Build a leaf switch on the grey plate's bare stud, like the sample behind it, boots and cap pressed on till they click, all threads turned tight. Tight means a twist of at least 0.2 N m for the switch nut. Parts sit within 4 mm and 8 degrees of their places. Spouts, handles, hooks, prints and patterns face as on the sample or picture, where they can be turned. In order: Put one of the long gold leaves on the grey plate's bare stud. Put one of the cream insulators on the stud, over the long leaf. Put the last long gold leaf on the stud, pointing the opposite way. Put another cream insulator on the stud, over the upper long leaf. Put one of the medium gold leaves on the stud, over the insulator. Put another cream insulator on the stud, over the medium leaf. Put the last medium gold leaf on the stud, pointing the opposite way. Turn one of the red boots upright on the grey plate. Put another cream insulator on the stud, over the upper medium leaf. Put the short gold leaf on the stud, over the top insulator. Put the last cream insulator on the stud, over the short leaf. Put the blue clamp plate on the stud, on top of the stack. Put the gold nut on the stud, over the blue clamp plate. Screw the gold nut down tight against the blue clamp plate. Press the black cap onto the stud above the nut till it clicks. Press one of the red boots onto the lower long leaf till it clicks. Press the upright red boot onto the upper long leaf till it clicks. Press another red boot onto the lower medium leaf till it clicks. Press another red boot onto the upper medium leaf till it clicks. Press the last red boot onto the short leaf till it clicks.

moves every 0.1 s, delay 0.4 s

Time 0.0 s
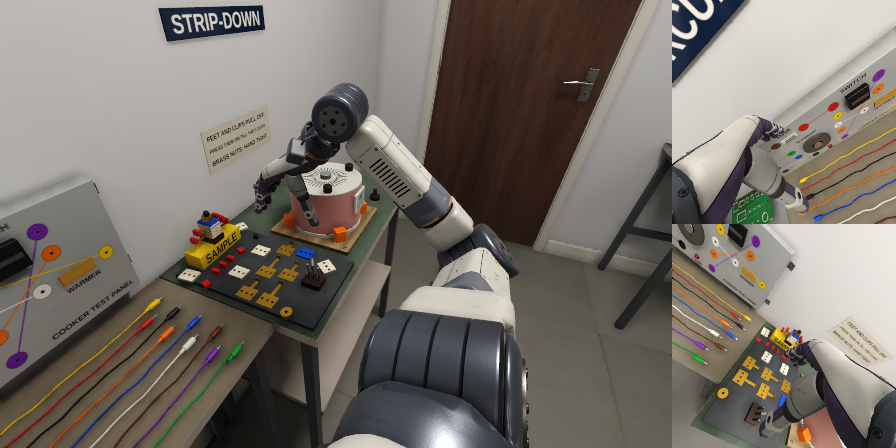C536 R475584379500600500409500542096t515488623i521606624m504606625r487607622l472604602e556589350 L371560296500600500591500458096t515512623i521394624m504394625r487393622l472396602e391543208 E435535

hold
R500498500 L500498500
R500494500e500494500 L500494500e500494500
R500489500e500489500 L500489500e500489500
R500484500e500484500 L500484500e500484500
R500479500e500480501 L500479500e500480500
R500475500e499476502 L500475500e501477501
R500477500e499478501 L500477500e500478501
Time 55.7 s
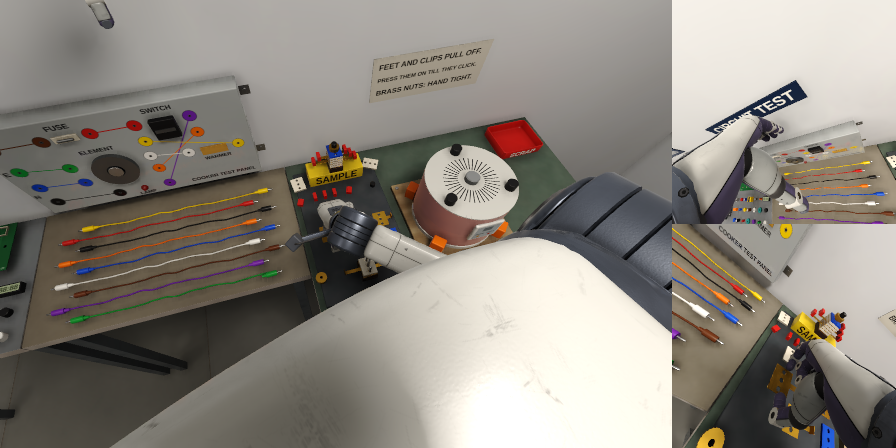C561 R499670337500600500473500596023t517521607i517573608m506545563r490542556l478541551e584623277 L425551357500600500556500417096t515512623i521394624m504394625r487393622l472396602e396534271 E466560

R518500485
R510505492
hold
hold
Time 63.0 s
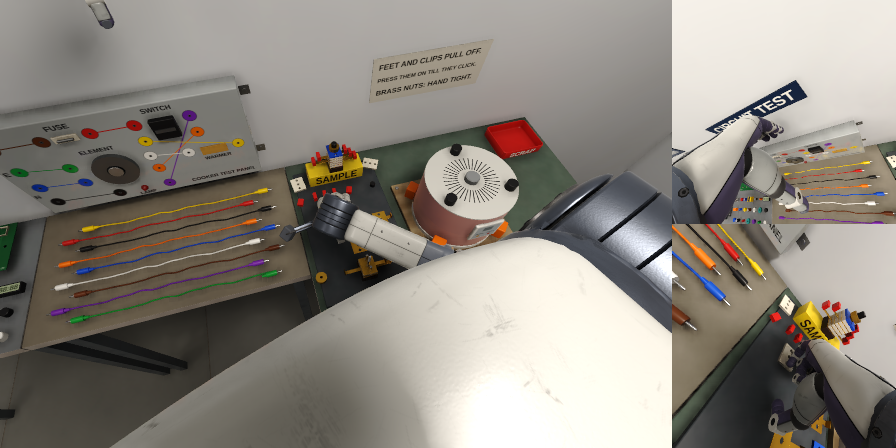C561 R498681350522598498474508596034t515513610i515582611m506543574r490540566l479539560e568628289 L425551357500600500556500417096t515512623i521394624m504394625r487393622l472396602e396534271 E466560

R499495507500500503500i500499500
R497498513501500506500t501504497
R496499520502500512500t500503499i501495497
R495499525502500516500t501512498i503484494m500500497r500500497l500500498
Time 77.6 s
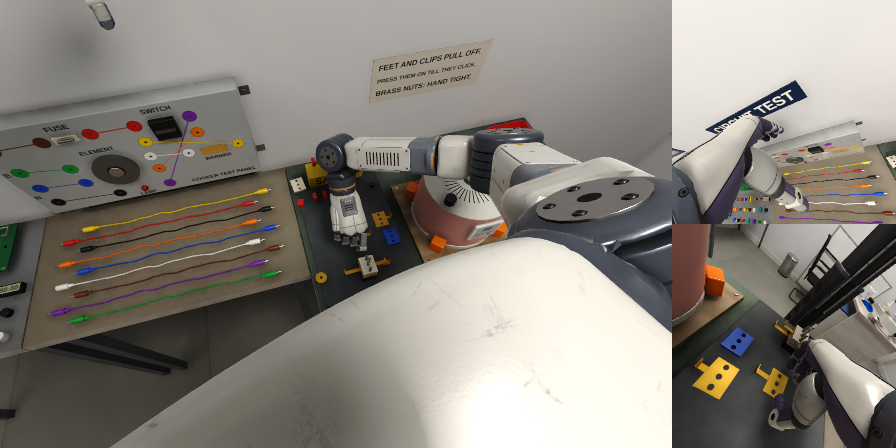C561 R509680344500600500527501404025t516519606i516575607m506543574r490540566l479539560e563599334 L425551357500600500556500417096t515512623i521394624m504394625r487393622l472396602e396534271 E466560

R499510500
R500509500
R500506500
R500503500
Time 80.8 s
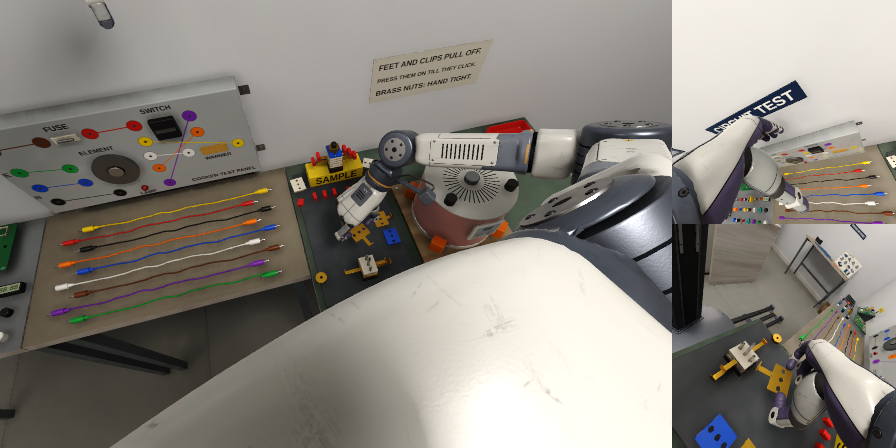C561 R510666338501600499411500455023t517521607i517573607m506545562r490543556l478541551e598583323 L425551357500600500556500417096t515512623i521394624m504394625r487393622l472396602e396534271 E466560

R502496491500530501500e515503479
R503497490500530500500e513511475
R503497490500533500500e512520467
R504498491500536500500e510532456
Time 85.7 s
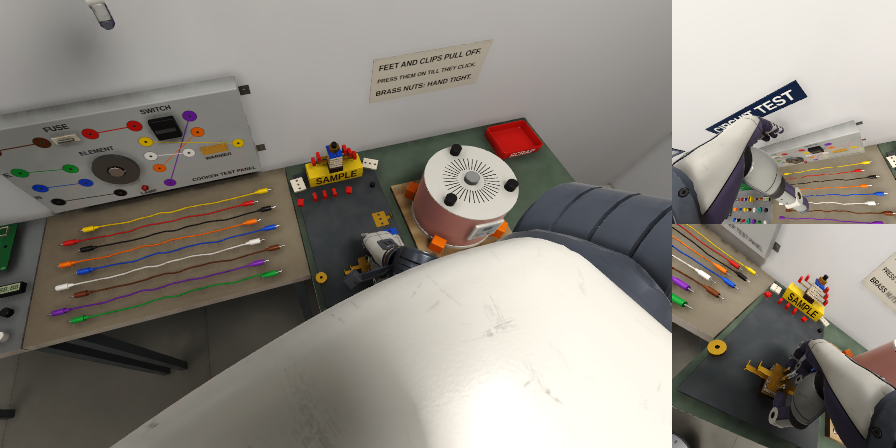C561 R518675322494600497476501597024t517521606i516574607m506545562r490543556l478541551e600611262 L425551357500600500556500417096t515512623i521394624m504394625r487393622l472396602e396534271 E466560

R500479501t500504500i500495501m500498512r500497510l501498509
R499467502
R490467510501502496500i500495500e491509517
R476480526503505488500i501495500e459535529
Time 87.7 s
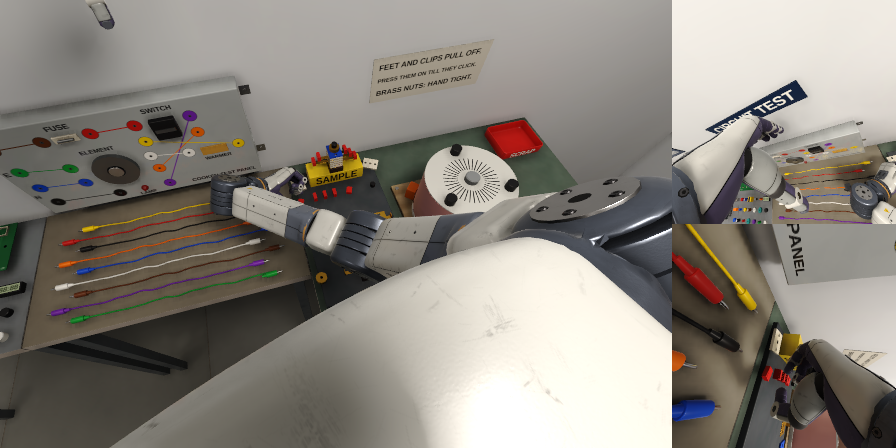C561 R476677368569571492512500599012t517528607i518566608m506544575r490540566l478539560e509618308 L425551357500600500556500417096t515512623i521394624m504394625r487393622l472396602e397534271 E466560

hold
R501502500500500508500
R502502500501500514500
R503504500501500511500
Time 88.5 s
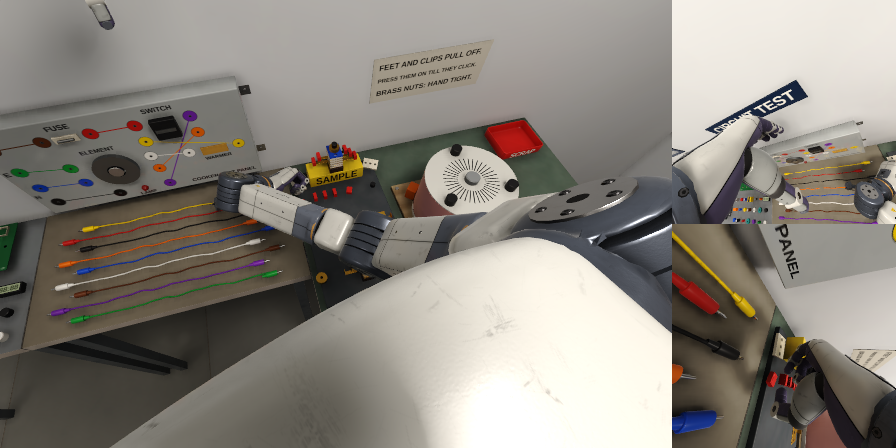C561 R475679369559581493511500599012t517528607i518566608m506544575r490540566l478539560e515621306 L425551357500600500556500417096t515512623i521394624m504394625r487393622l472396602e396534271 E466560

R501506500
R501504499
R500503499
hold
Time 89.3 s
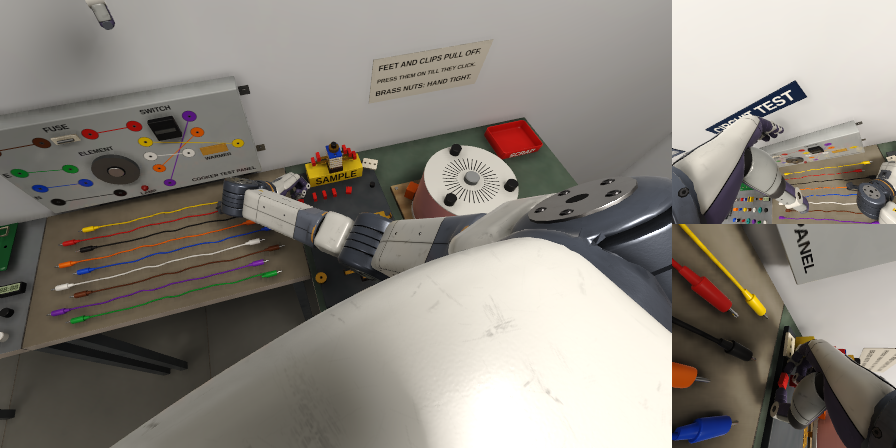C561 R475683369558581493511500599012t517528607i518566608m506544575r490540566l478539560e513620306 L425551357500600500556500417096t515512623i521394624m504394625r487393622l472396602e396534271 E466560

R501501500t500500499i500499500
Rt501503498i501495498m500500498r500500499l501500499
Rt501508495i502490495m500500497r500500497l501500497
Rt501512494i502487493m500500497
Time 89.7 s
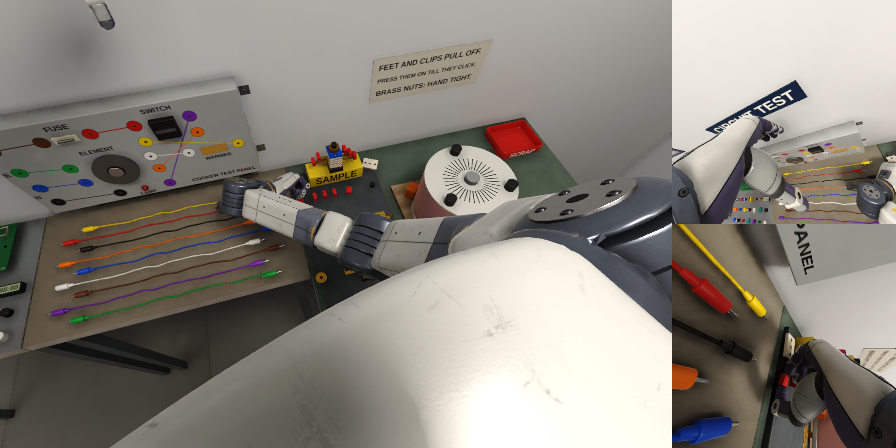C561 R475683369558581493511500599007t517531607i518563608m506543575r490540566l478539560e513620306 L425551357500600500556500417096t515512623i521394624m504394625r487393622l472396602e396534271 E466560

Rm500500497r500500497l501500497
Rt501511495i502488494m500500497r500500497l501500498
Rt500507497i501492497m500500497l500500498
Rt500505498i501493498m500500497r500500497l500500498
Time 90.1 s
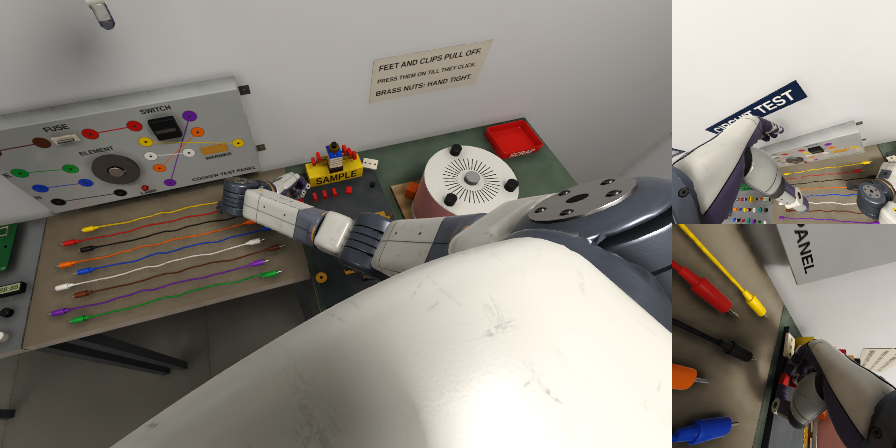C561 R476684369558581493511500599006t518532606i518562607m506544572r490540563l479539557e513620306 L425551357500600500556500417096t515512623i521394624m504394625r487393622l472396602e396534271 E466560

R501500499500499501500t500506497i501492497m500500497l500500498
R504497495500498506500t501508497i502491496m500500497r500501497l500501498
R509494490501496513500t501510496i502489495m500500497l500501498
R513493488502494522500t501508496i502491495m500500497r500501498l500501498e558521484
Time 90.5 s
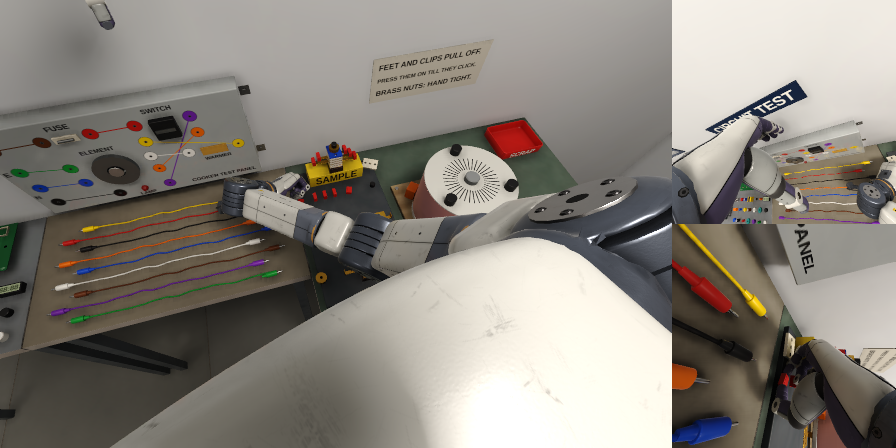C561 R475683369558581493511500599006t518532606i518562608m506544568r490540560l479540555e513620306 L425551357500600500556500417096t515512623i521394624m504394625r487393622l472396602e396534271 E466560

R515494487501492530500t500507497i501492496m500501498r500501498e571517482
R515495487500490534500t501509496i502490495l500501499e575511479
R515497486499490536500t501510495i502489494m500501499r499502499e575504475
R515498486498490537500t501512494i503488493
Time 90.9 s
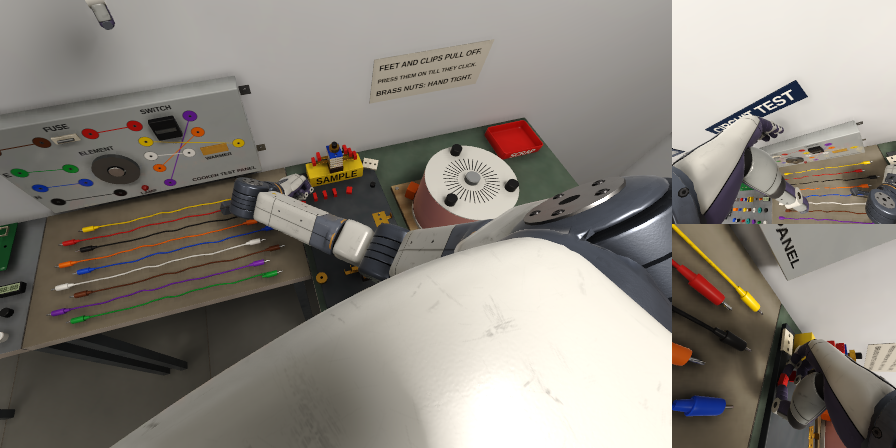C561 R478682365542591497505501600006t518532606i518562608m506544564r490541557l478541552e529627301 L425551357500600500556500417096t515512623i521394624m504394625r487393622l472396602e397534271 E466560

R515499487496489538500t501513493i503487492
R515500487494489538500
R515501488493490537500
R514502490494492530500t501513494
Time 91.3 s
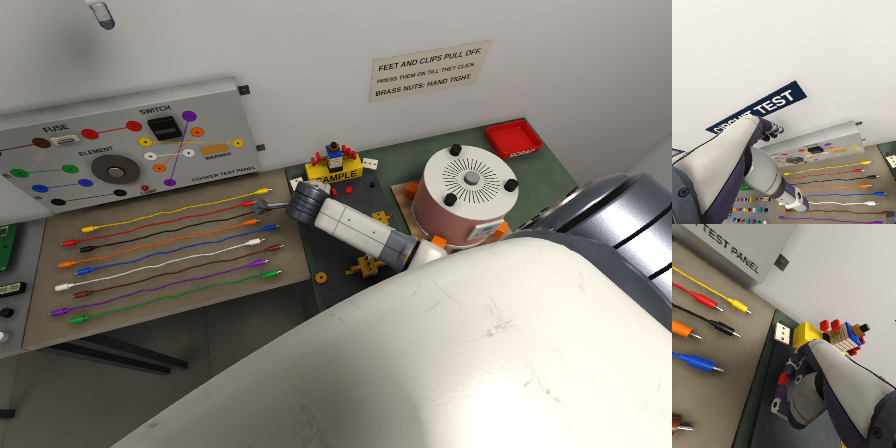C561 R483681360492600498490501600007t518532606i519561608m506545563r490542556l478542551e560629292 L425551357500600500556500417096t515512623i521394624m504394625r487393622l472396602e396534271 E466560

R513504491495495521500
R509504494497498511500t501511495i499488493
Rt500508496i498490495r500501499
R500500500500500501500t500505498i498494497
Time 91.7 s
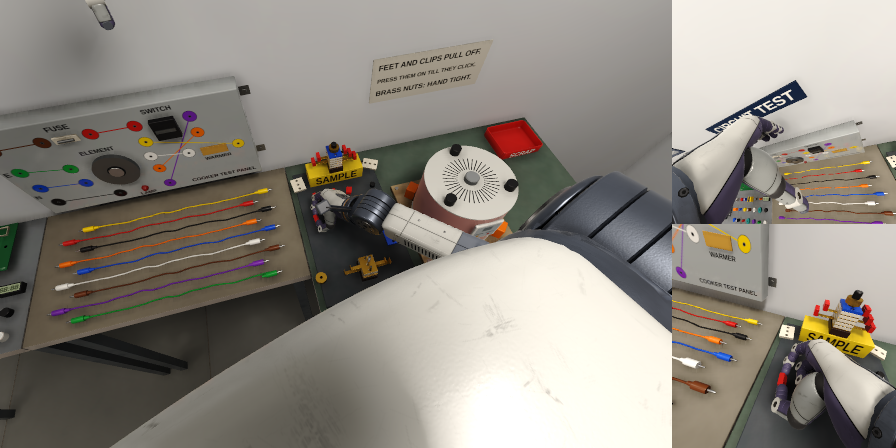C561 R487681354446583486475500597006t518532606i521561608m506545563r490542556l478542551e584620290 L425551357500600500556500417096t515512623i521394624m504394625r487393622l472396602e396534271 E466560

hold
hold
R500501501
R500502501
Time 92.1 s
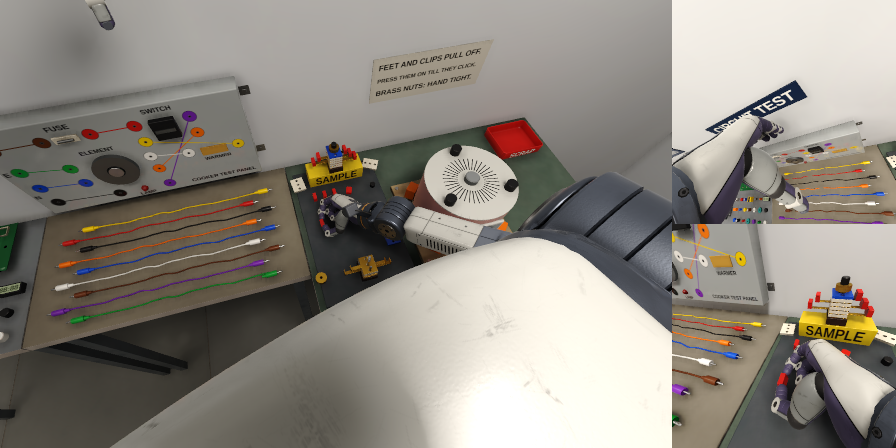C561 R489681352438577483473500596007t518532607i518562608m506545563r490543556l478542551e589616292 L425551357500600500556500417096t515512623i521394624m504394625r487393622l472396602e396534271 E466560

R500503500
R500504500
R500505500
R500505500
R500505500
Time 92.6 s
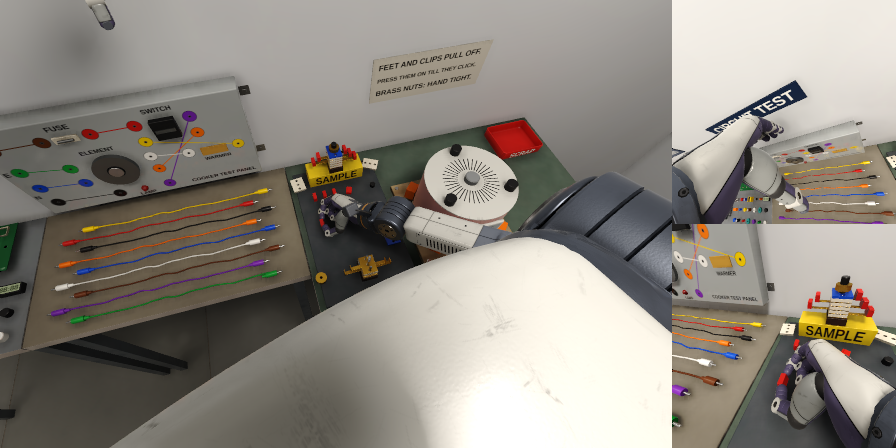C561 R489682352438577483473500596007t518532607i518562608m506545563r490543555l478542551e589616293 L425551357500600500556500417096t515512623i521394624m504394625r487393622l472396602e396534271 E466560

R500500500t500507497i502492496
hold
Rt500507496
hold
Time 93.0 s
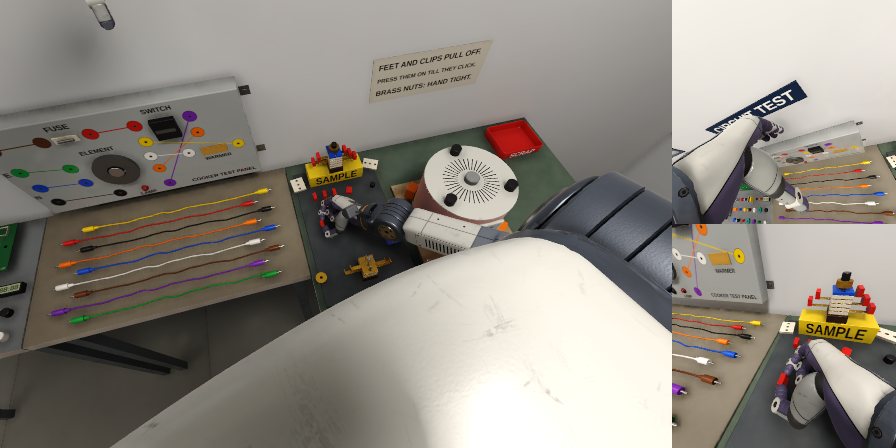C561 R489683352438577483473500596007t518532607i518562608m506545563r490543555l478542551e588617293 L425551357500600500556500417096t515512623i521394624m504394625r487393622l472396602e396534271 E466560

hold
hold
Rt500505498i500494497
Rt500501499i500498499
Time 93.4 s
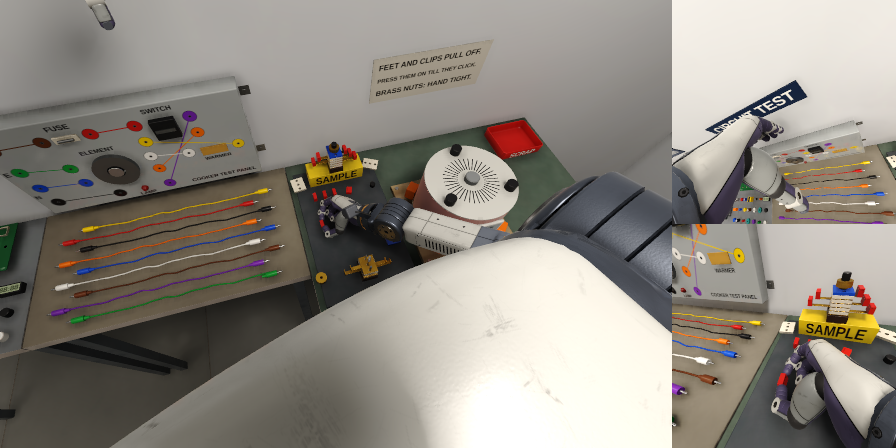C561 R489683352438577483473500596007t518532606i519562608m506545563r490543555l478542551e588616293 L425551357500600500556500417096t515512623i521394624m504394625r487393622l472396602e396534271 E466560

Rt500499500i500501500
Rt500496501i501503500
Rt500494501i500505500
hold
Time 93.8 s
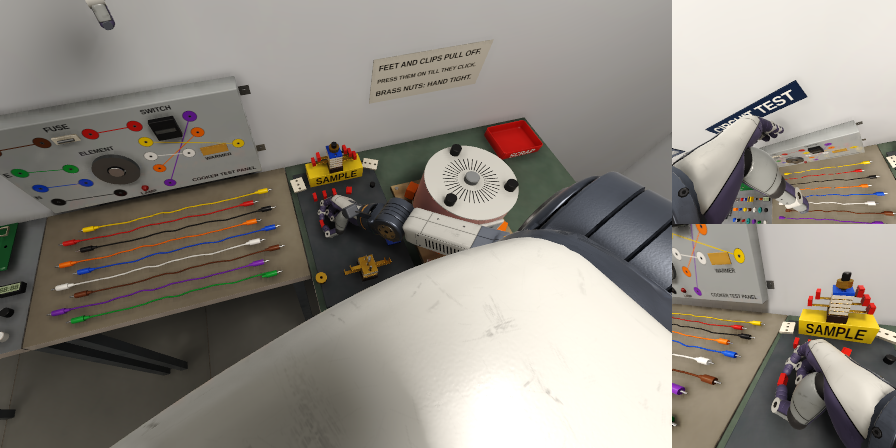C561 R489683352438577483473500596007t518532606i518562608m506545563r490543555l478542551e588616293 L425551357500600500556500417096t515512623i521394624m504394625r487393622l472396602e396534271 E466560

Rt500498499
hold
R500498500t499494500i499507500m500499503r500498502l500499502
R498492502500500499500t497487504i497514503m500499506r500499503l501497504
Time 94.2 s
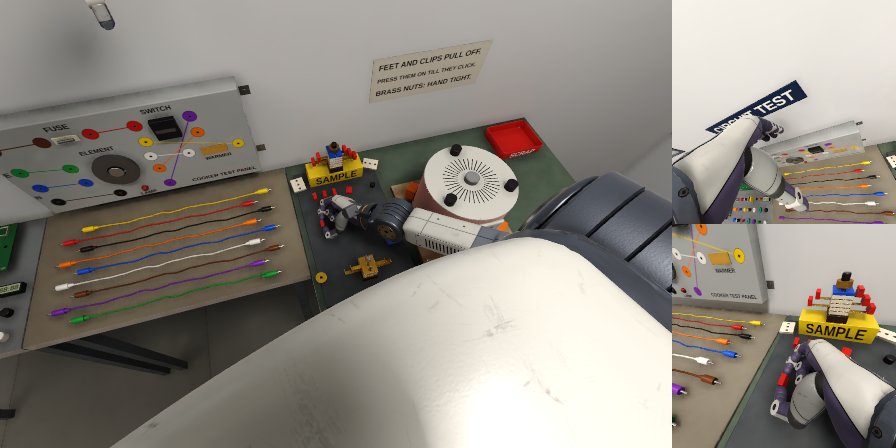C561 R489683352438577483473500596014t518527607i519566608m506545563r490543555l478542551e588616293 L425551357500600500556500417096t515512623i521394624m504394625r487393622l472396602e396534271 E466560

R495486506501499494500m500500507r500498507l501498506
R489484514504497482500i498507502m500500506r500500505l500499503
R483486522506495471500m500500505r500499503l500500502
R480490527508494465500m500499504r500500502l500500502
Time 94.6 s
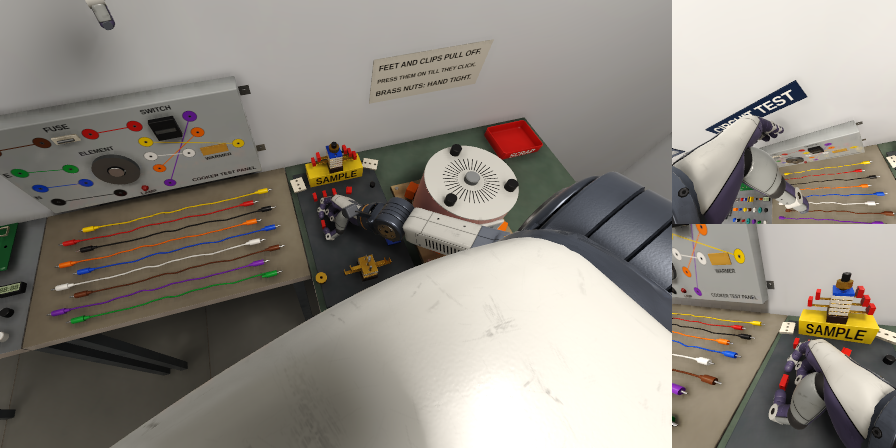C561 R489682352439577483473500596024t517520608i517574609m506544566r490542557l478540553e588616293 L425551357500600500556500417096t515512623i521394624m504394625r487393622l472396602e396534271 E466560

R480496527509494463500r500500502
R480500527509494463500r500500502
R481502525509495466500r500500502l501500502
R485503520507497476500
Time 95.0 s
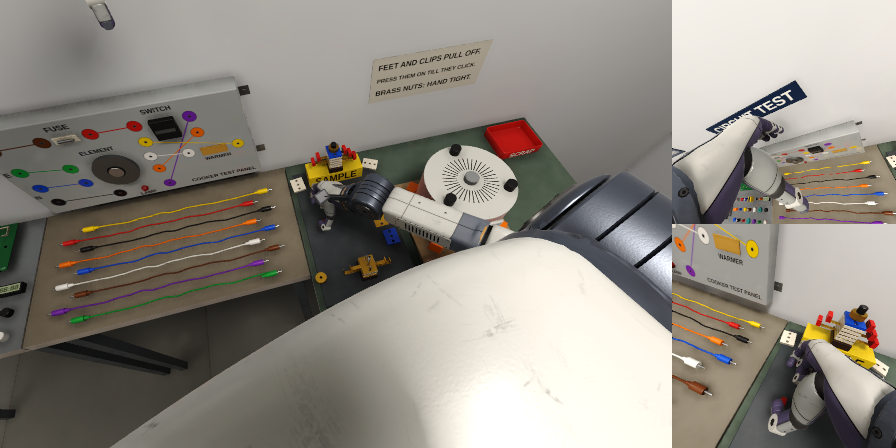C561 R483677362479597488467504594034t515513610i515581611m506543573r490541563l478539557e576620301 L425551357500600500556500417096t515512623i521394624m504394625r487393622l472396602e396534271 E466560

R490503514504498487500
R497503507r500499501
Re499498504
R501501499500500500500
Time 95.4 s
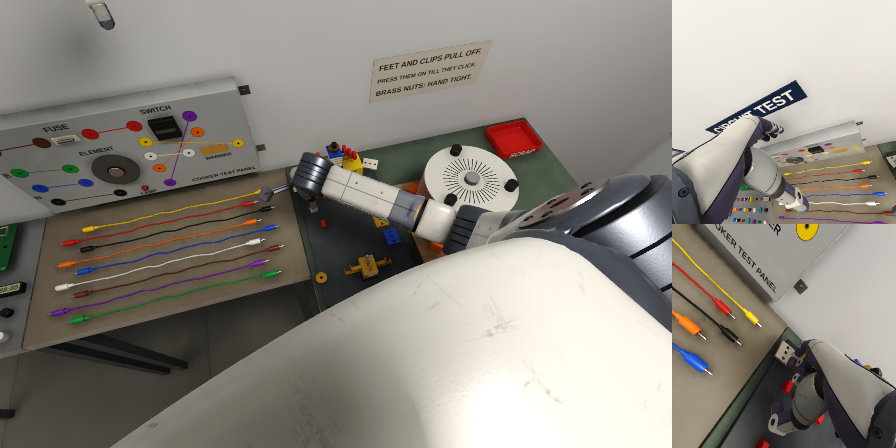C561 R478677372518598498464508593034t515513610i515581611m506543574r490541565l479539559e553621313 L425551357500600500556500417096t515512623i521394624m504394625r487393622l472396602e397534271 E466560

hold
R499501500
R499505502
R500508502500501500500
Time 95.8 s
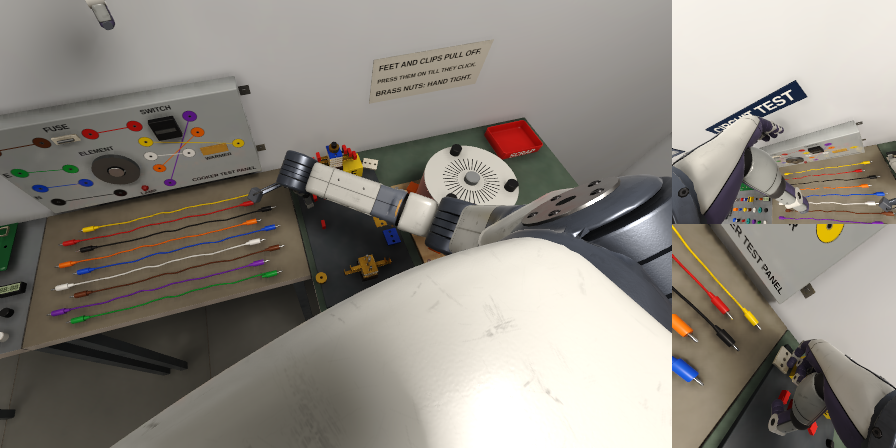C561 R477678373523597500463509593034t515513610i515581611m506543574r490540566l479539560e550620315 L425551357500600500556500417096t515512623i521394624m504394625r487393622l472396602e396534271 E466560

R500508501
R501507499
R502504496
R504503492
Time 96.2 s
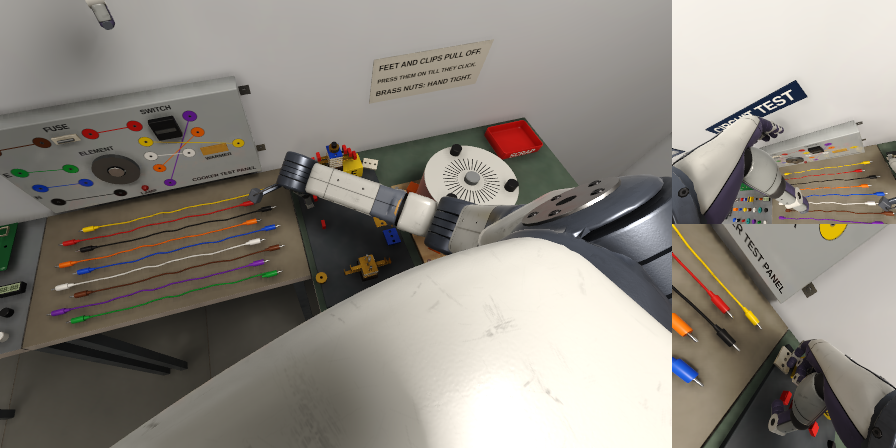C561 R477680374523597500464509593034t515513610i515581611m506543574r490540566l479539560e549621315 L425551357500600500556500417096t515512623i521394624m504394625r487393622l472396602e396534271 E466560

R505503492500500500500
R504501492
R504501491
R504501491i500499500
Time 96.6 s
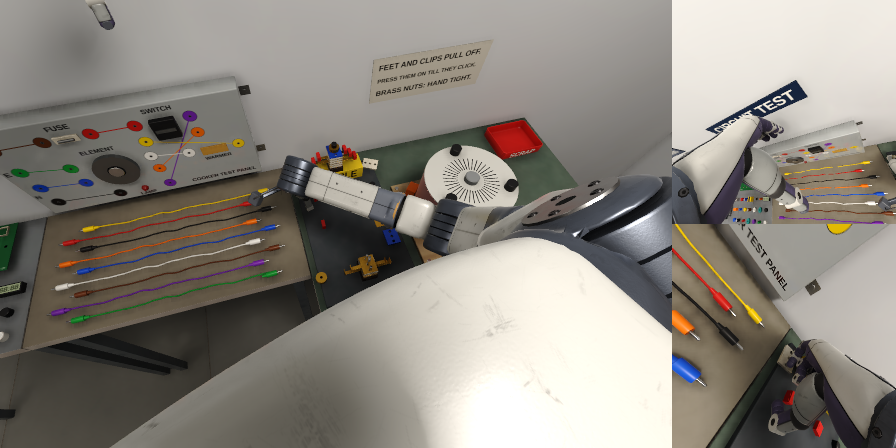C561 R477681372523597500464509593034t515513610i515581611m506543574r490540566l479539560e550621314 L425551357500600500556500417096t515512623i521394624m504394625r487393622l472396602e396534271 E466560

R503501491
R503501492i500498500
R503501492
R503501492
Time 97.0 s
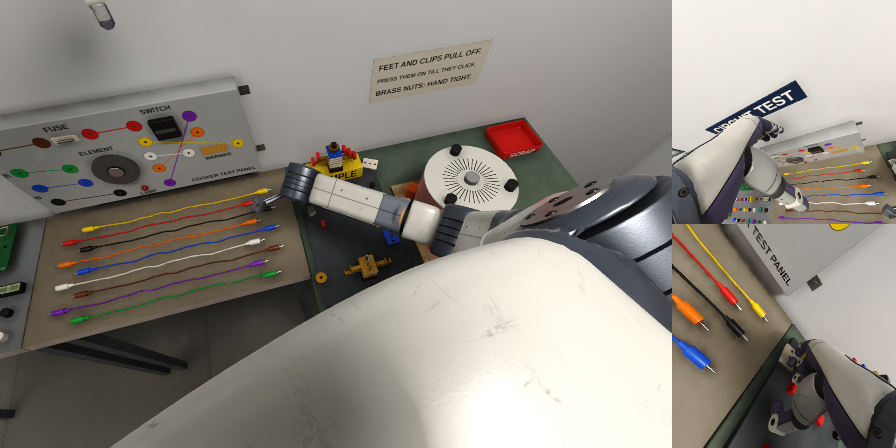C561 R479682369522597500464508593035t515513610i515582611m506543574r490540566l479539560e553622312 L425551357500600500556500417096t515512623i521394624m504394625r487393622l472396602e396534271 E466560

R504501491
R504501491i500498501
R504501492
R503501492
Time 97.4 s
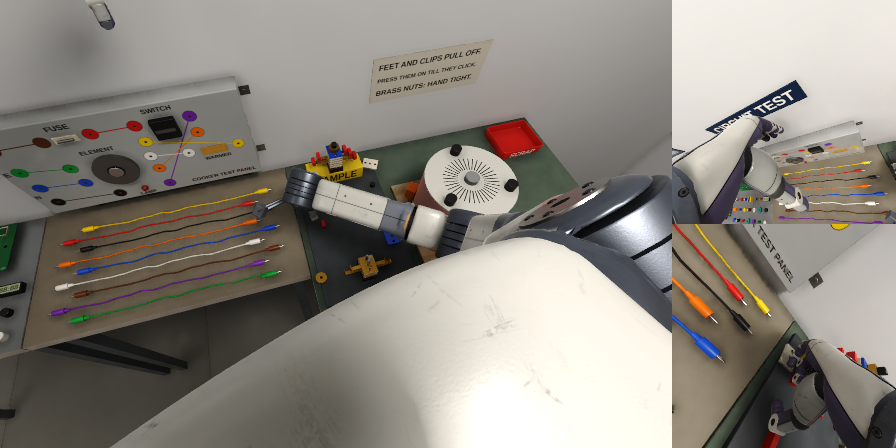C561 R480682365522597500464508593035t515513610i515582611m506543574r490540566l479539560e555623310 L425551357500600500556500417096t515512623i521394624m504394625r487393622l472396602e396534271 E466560

R503501491i501497500
R503501492
R502498496
R500495500499500501500t501505496i500499500
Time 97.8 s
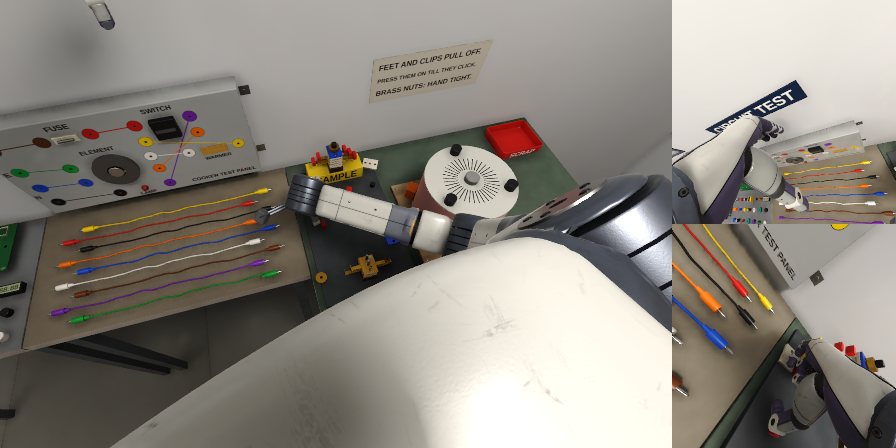C561 R481681362522597500464508593035t515513610i515582612m506543574r490540566l479539560e557623308 L425551357500600500556500417096t515512623i521394624m504394625r487393622l472396602e396534271 E466560

R498495507500500503500i500501500
R496497514500500507500
R494500521500500512500t500503499i500496497
R493500525500501515500t501512498i502485494m500500498r500501498l500500498e507495505
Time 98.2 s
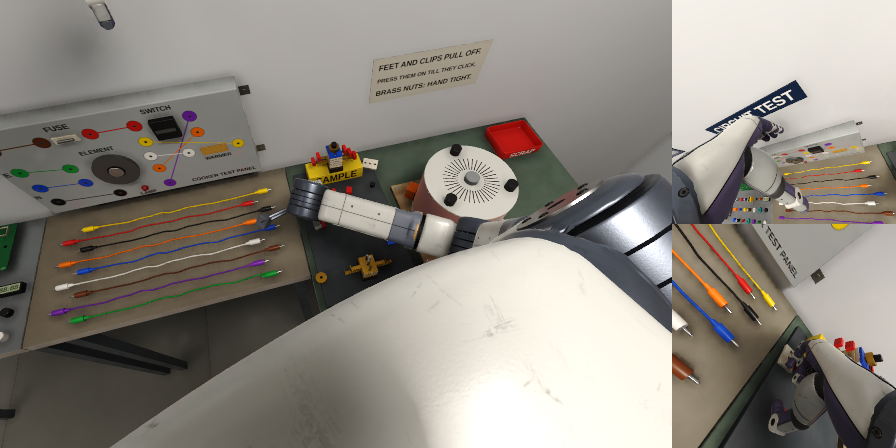C561 R482681360522598500464508593032t515514610i516579611m506543574r490540566l479539560e558623308 L425551357500600500556500417096t515512623i521394624m504394625r487393622l472396602e396534271 E466560

R494500520501501512500t500501500i500497497m500500501r500501500l500500499
R496500513501500507500t501503499i501497498m500501500
R498500505500500504500t500494501i500505501m500500501r500500501l500500501
Ri500502500
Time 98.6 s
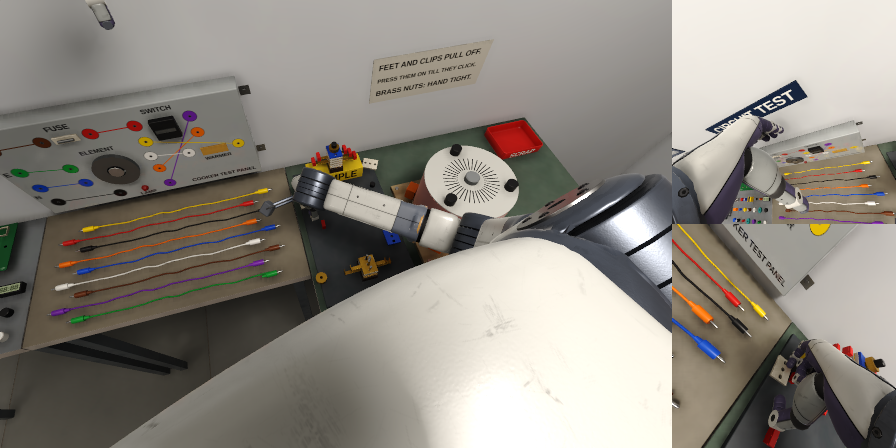C561 R479680368507600500463503593023t516521606i516574608m506543573r490540566l479539559e560622309 L425551357500600500556500417096t515512623i521394624m504394625r487393622l472396602e396534271 E466560

hold
R500500500
R500501500
R501505500500499499500
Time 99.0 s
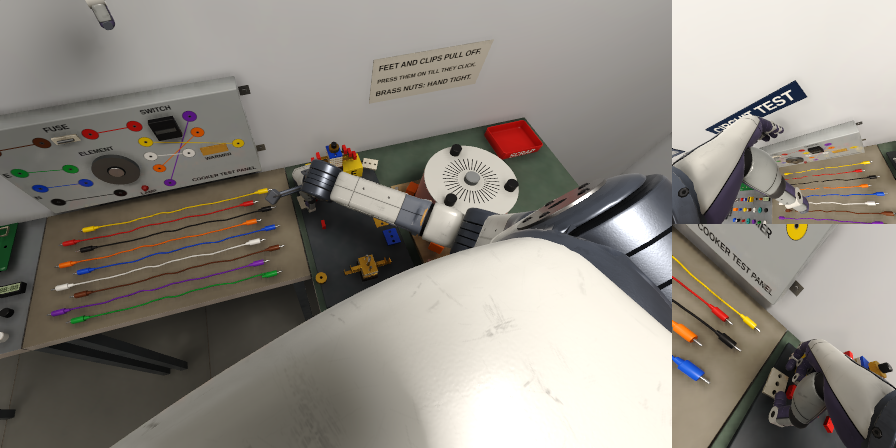C561 R478680371499600500464500593024t517520606i517574608m506543574r490541566l478539559e561621310 L425551357500600500556500417096t515512623i521394624m504394625r487393622l472396602e396534271 E466560

R502508499500498499500
R501510499
R501510500
R500506500
R500503500
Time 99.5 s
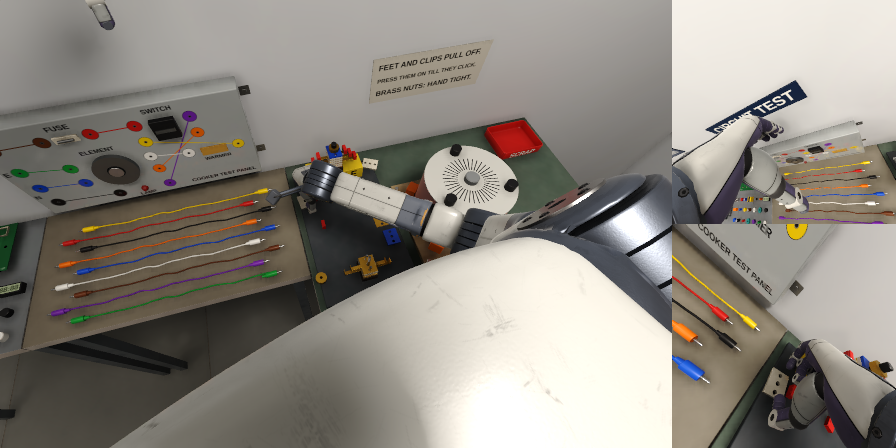C561 R478682371500600500462500593026t517519607i517575607m506543574r490541566l478539559e560622310 L425551357500600500556500417096t515512623i521394624m504394625r487393622l472396602e396534271 E466560

R500502500
R500502500t500505500i500495501
hold
Rt500503500
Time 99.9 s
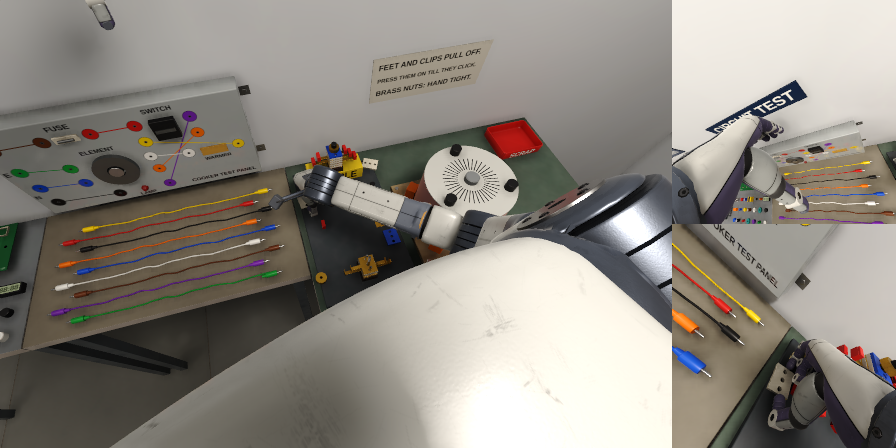C561 R478685371500600500462500593026t517518607i517575607m506543574r490541566l478539559e560622309 L425551357500600500556500417096t515512623i521394624m504394625r487393622l472396602e396534271 E466560

Rt500502499i500497499
Rt500508497i501492496m500500497r500500497l501501498
Rt501514496i502487495
Ri502487495m500500497r500500497l501500497
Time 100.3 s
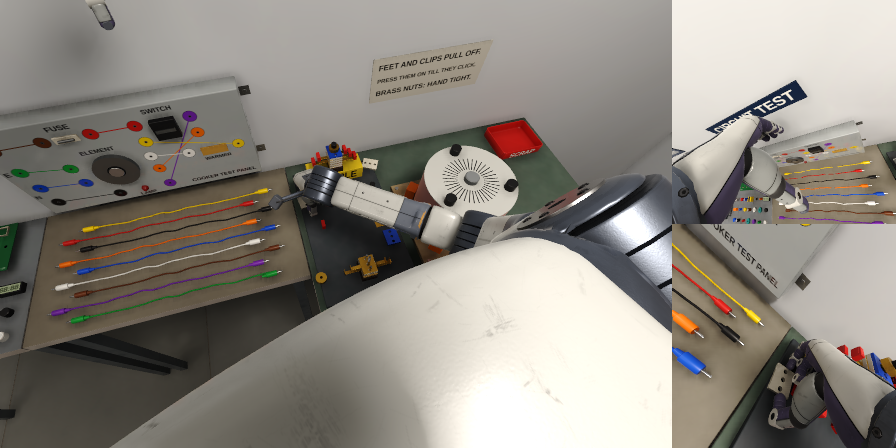C561 R478685372500600501462500593023t516520607i516573608m506543574r490541566l478539559e560622309 L425551357500600500556500417096t515512623i521394624m504394625r487393622l472396602e396534271 E466560

Rt501515496i502486495m500500497r500500497l500500498
Rm500500497l500500498
Rm500500497r500500497l500500498
Rm500500497r500500497l501501498
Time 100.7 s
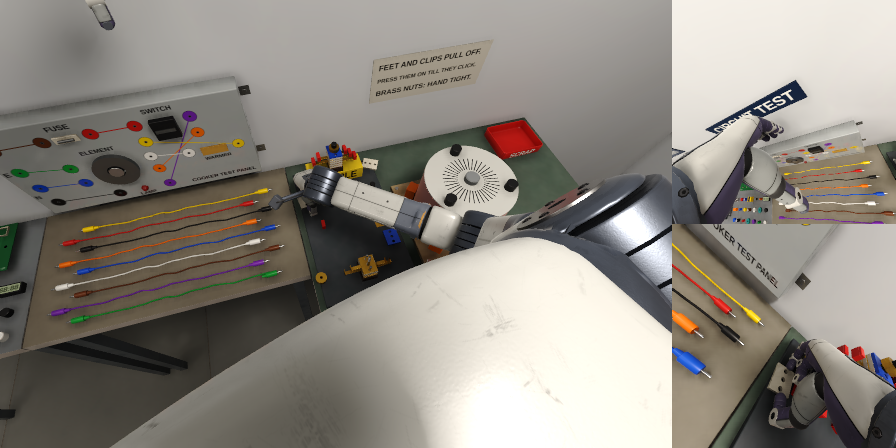C561 R478685372500600500462500593023t516521606i517573607m506543571r490541563l479540557e560622309 L425551357500600500556500417096t515512623i521394624m504394625r487393622l472396602e396534271 E466560

R500501499
R500495499m500500497r500501497l500501498
R502487498
R507478493
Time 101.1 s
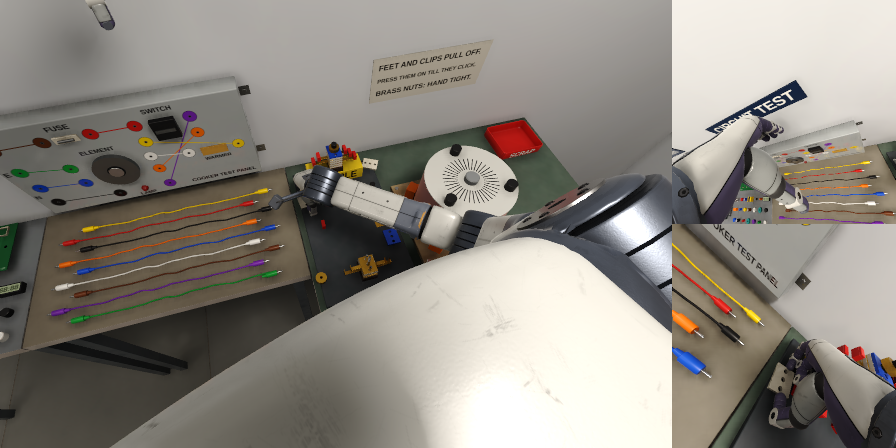C561 R478685372500600500462500593023t516521606i517573607m507543567r490540560l479540554e560622309 L425551357500600500556500417096t515512623i521394624m504394625r487393622l472396602e396534271 E466560

R513474484m500501498r499501499l500501498
R523477472500501500500
R531483462500503500500
R534486457500503500500m500501499r500501499e541492478
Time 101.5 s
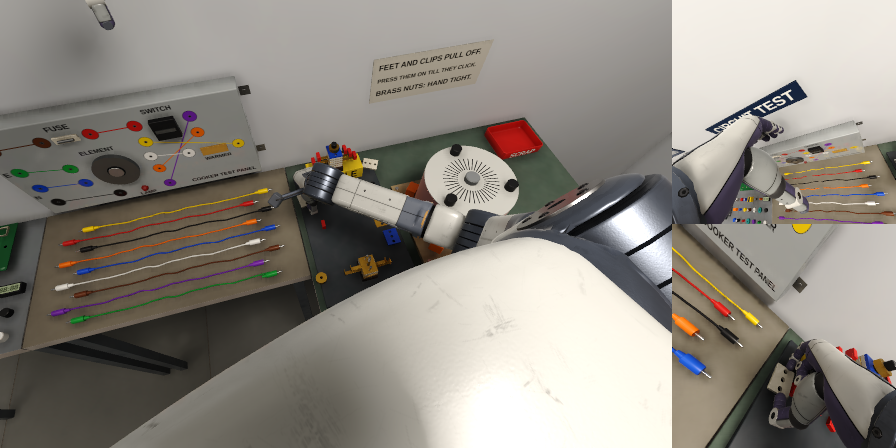C561 R479680370500600500462500593023t516521607i517573607m507543564r490541557l479541552e563621309 L425551357500600500556500417096t515512623i521394624m504394625r487393622l472396602e396534271 E466560

R534485457500503500500e541488479
R534485456499503500500e540486478
R534486457499504500500e538484477
R535486457499504500500
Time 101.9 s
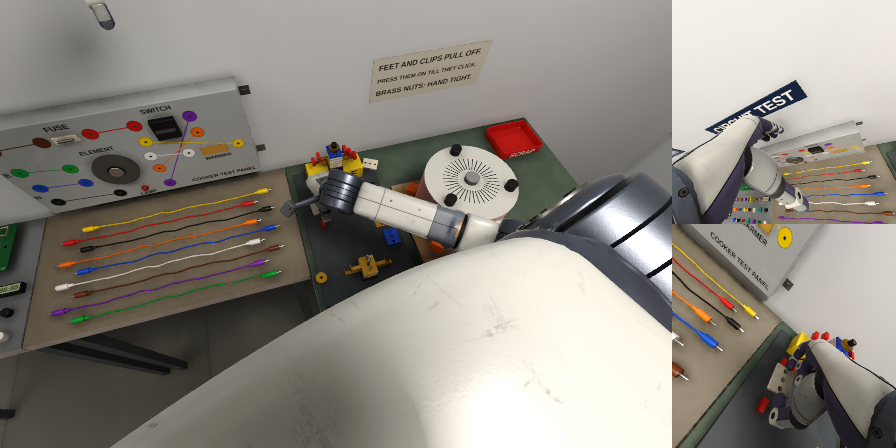C561 R491671355500600501465499594023t516521607i517573607m507545563r490542556l478542551e578619302 L425551357500600500556500417096t515512623i521394624m504394625r487393622l472396602e396534271 E466560

R534486458500504499500
R531488461
R526491467499502500500
R517501479499501500500
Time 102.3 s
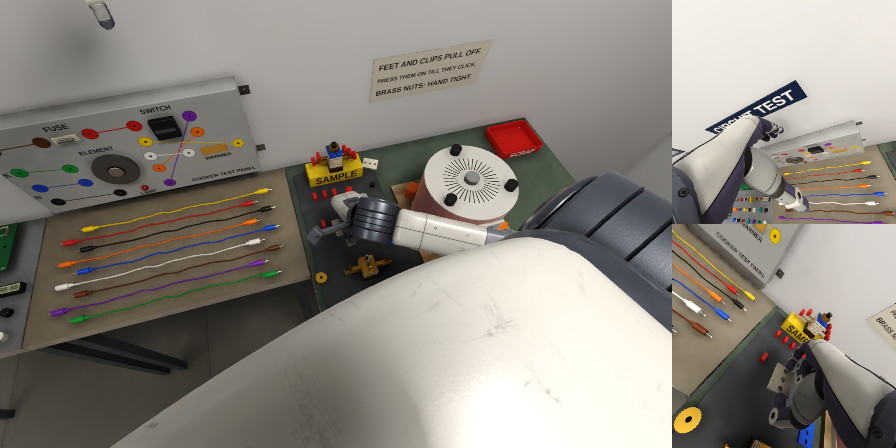C561 R506665337500600500470500595023t516521607i517573607m507545562r490543556l478542551e595612292 L425551357500600500556500417096t515512623i521394624m504394625r487393622l472396602e396534271 E466560

R509509489e507492494
R503508496
hold
hold
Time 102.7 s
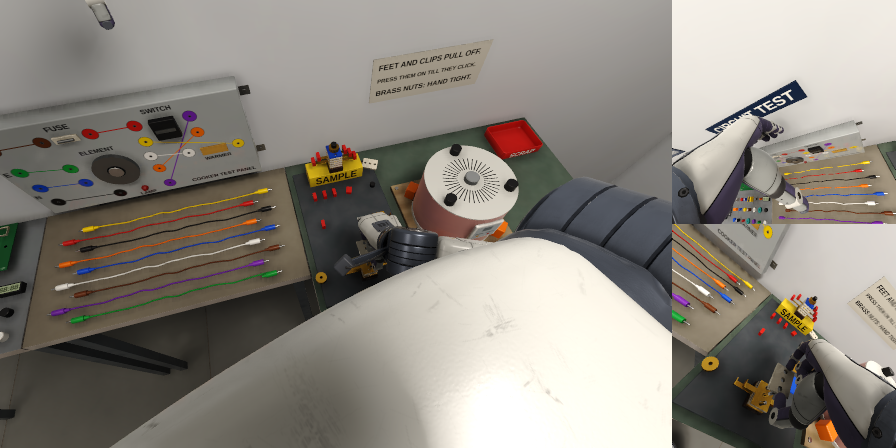C561 R517662323500600500473500596023t516521607i517573607m507545562r490543556l478542551e606603284 L425551357500600500556500417096t515512623i521394624m504394625r487393622l472396602e396534271 E466560

R500500500
hold
R500501500
R500502500500501501500
R500504500
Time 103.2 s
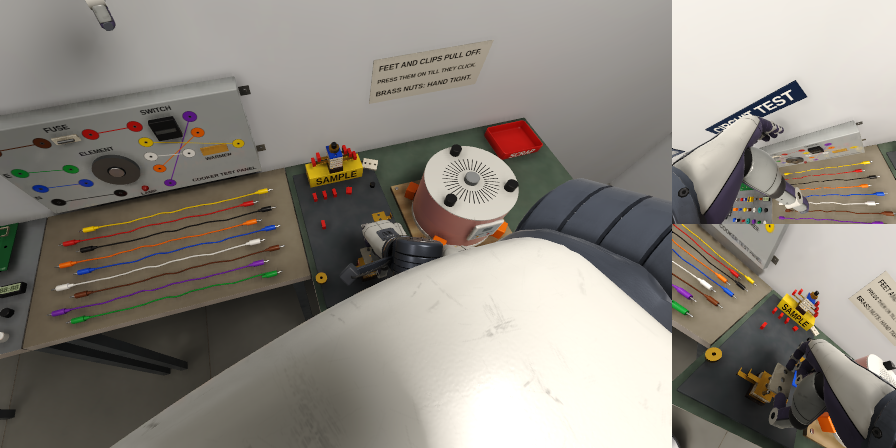C561 R518664322500600500473500596023t516521607i517573607m507545562r490543556l478542551e606603283 L425551357500600500556500417096t515512623i521394624m504394625r487393622l472396602e396534271 E466560

R500505500
R500505500
R500505500
R500505500
R500505500
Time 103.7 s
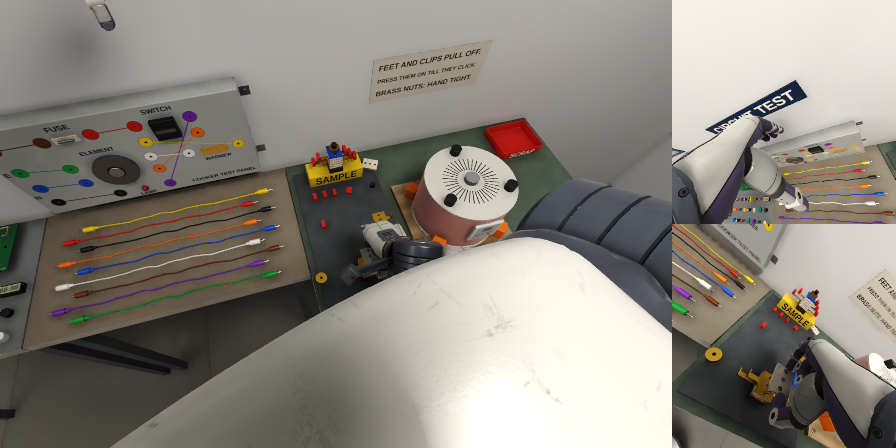C561 R518665322499600500474500596023t516521607i517573607m507545562r490543556l478542551e606603282 L425551357500600500556500417096t515512623i521394624m504394625r487393622l472396602e396534271 E466560

R500505500
R500505500
R500505500
R500505500
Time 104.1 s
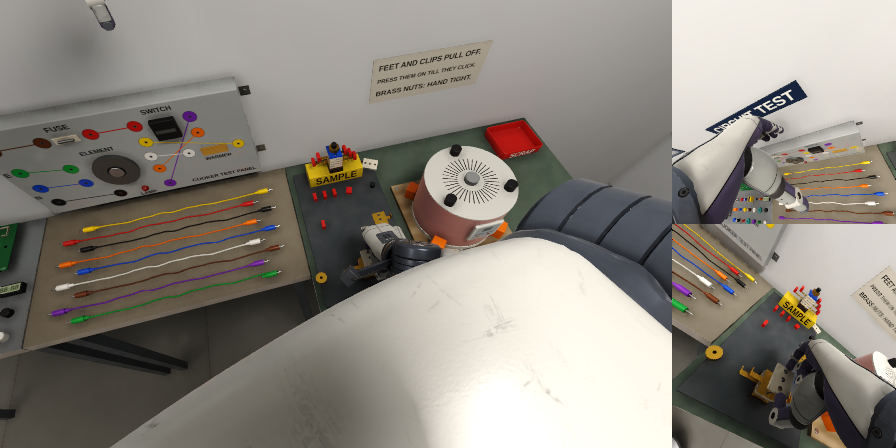C561 R518667322499600500474500596023t516521607i517573607m507545562r490543556l478542551e606604281 L425551357500600500556500417096t515512623i521394624m504394625r487393622l472396602e396534271 E466560

R500505500
R500506500
R500506500
R500505500
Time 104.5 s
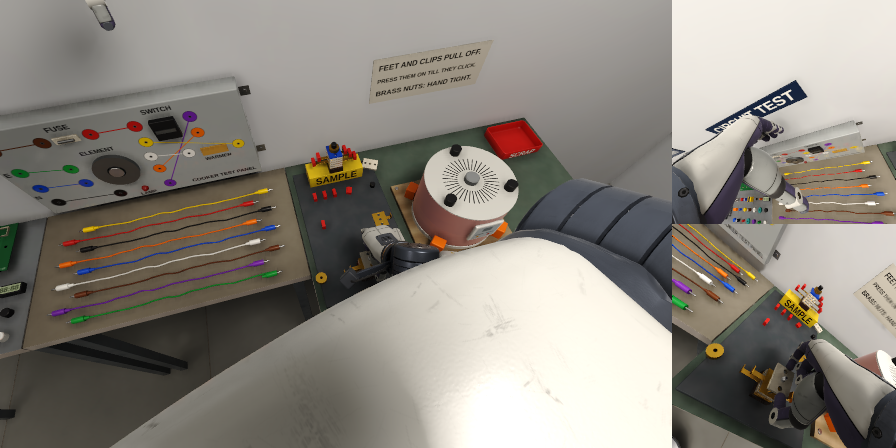C561 R518669322499600500474500596023t516521607i517573607m507545562r490543556l478542551e605605281 L425551357500600500556500417096t515512623i521394624m504394625r487393622l472396602e396534271 E466560

R500505500
R500505500
R500505500
R500505500
